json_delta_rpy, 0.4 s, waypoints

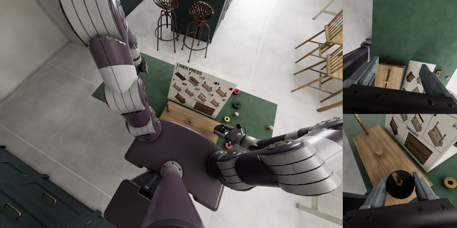R 281 -168 154, 30 68 -67, 91 -41 -1, 58. L 306 383 309, 0 0 -100, 100 1 0, 92. Base. Camera -8 25 856, 32 16 -93, 45 -89 0

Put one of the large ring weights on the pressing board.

{"right": {"position": {"x": -0.3, "y": -0.1, "z": -10.7}, "grip": 0.51}, "left": {"position": {"x": -0.1, "y": 0.1, "z": 0.0}}, "base": {"forward": -0.1, "left": 0.0, "turn_left": 0.0}}
